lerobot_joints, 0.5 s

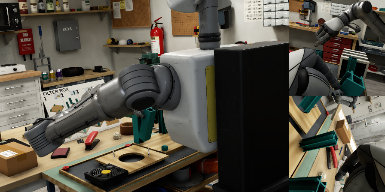R joints 37 52 -16 105 79 -68 -61, 712 -293 216, 57 1 -82, 5 100 4, 25, tips 14 22 134, 16 80 135, 7 47 80, -11 43 71. L joints 50 41 -47 112 97 -46 20, 537 -51 206, -49 -57 -67, -61 77 -21, 0, tips 18 -45 134, 18 -59 135, 7 -48 68, -11 -47 60. Torso joints 692. Base. Camera -769 779 617, 82 -53 -21, -56 -83 -7
{"right_j1.pos": 37.1, "right_j2.pos": 52.2, "right_j3.pos": -16.3, "right_j4.pos": 104.6, "right_j5.pos": 79.1, "right_j6.pos": -68.0, "right_j7.pos": -61.2, "right_grip.pos": 24, "right_thumb_x.pos": 13.9, "right_thumb_y.pos": 22.1, "right_thumb_z.pos": 134.5, "right_index_x.pos": 16.2, "right_index_y.pos": 79.7, "right_index_z.pos": 135.0, "right_middle_x.pos": 6.7, "right_middle_y.pos": 47.0, "right_middle_z.pos": 79.8, "right_ring_x.pos": -10.7, "right_ring_y.pos": 43.2, "right_ring_z.pos": 70.9, "left_j1.pos": 49.9, "left_j2.pos": 41.0, "left_j3.pos": -47.1, "left_j4.pos": 112.2, "left_j5.pos": 97.1, "left_j6.pos": -45.8, "left_j7.pos": 20.3, "left_grip.pos": 0, "left_thumb_x.pos": 17.6, "left_thumb_y.pos": -45.0, "left_thumb_z.pos": 133.9, "left_index_x.pos": 18.0, "left_index_y.pos": -58.9, "left_index_z.pos": 135.3, "left_middle_x.pos": 7.2, "left_middle_y.pos": -48.5, "left_middle_z.pos": 67.9, "left_ring_x.pos": -11.2, "left_ring_y.pos": -46.8, "left_ring_z.pos": 60.4, "t1.pos": 691.9, "forward.pos": 0.0, "left.pos": 0.0, "turn_left.pos": 0.0}

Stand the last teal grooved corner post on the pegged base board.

{"right_j1.pos": 37.0, "right_j2.pos": 52.2, "right_j3.pos": -16.3, "right_j4.pos": 104.7, "right_j5.pos": 79.1, "right_j6.pos": -68.0, "right_j7.pos": -61.2, "right_grip.pos": 24, "right_thumb_x.pos": 13.9, "right_thumb_y.pos": 22.2, "right_thumb_z.pos": 134.5, "right_index_x.pos": 16.2, "right_index_y.pos": 79.3, "right_index_z.pos": 135.0, "right_middle_x.pos": 6.6, "right_middle_y.pos": 47.1, "right_middle_z.pos": 80.0, "right_ring_x.pos": -10.9, "right_ring_y.pos": 43.5, "right_ring_z.pos": 70.2, "left_j1.pos": 50.8, "left_j2.pos": 29.3, "left_j3.pos": -47.5, "left_j4.pos": 98.4, "left_j5.pos": 107.4, "left_j6.pos": -50.1, "left_j7.pos": 18.7, "left_grip.pos": 0, "left_thumb_x.pos": 20.7, "left_thumb_y.pos": -74.3, "left_thumb_z.pos": 119.9, "left_index_x.pos": 23.7, "left_index_y.pos": -28.3, "left_index_z.pos": 119.3, "left_middle_x.pos": 7.1, "left_middle_y.pos": -48.5, "left_middle_z.pos": 67.8, "left_ring_x.pos": -11.1, "left_ring_y.pos": -46.8, "left_ring_z.pos": 60.4, "t1.pos": 691.9, "forward.pos": 0.0, "left.pos": 0.0, "turn_left.pos": 0.0}
